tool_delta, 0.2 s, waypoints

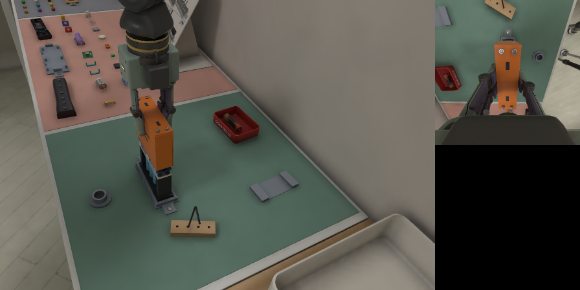R -87 385 485, 0 100 0, -88 0 -47, 33. Base. Camera 551, 6 66 75, 100 -9 0

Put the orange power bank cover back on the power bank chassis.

R500500511500500500467 B500500500
